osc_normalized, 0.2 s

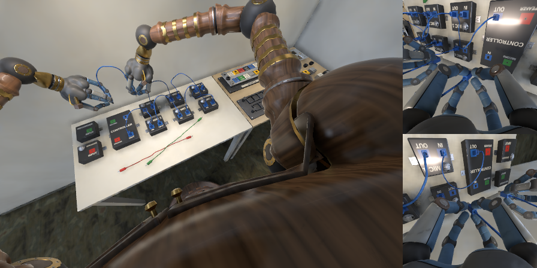R 754 35 219, 9 50 -86, 77 51 37, 19, tips 0 -20 177, 20 -3 177, -3 19 177, -16 0 175. L 755 187 220, 12 -51 -85, -74 53 -42, 19, tips 0 18 177, 19 2 177, -3 -21 177, -17 0 176. Base. Camera 96 -28 758, 42 -22 -88, -46 -89 0

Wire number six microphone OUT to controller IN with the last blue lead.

[0.054, -0.003, -0.276, 0.000, 0.000, 0.000, 0.84, 0.000, 0.000, 0.000, 0.000, 0.000, 0.000, 0.000, 0.000, 0.000, 0.000, 0.000, 0.000, 0.055, -0.002, -0.280, 0.000, 0.000, 0.000, 0.84, 0.000, 0.000, 0.000, 0.000, 0.000, 0.000, 0.000, 0.000, 0.000, 0.000, 0.000, 0.000, 0.000, 0.000, 0.000]
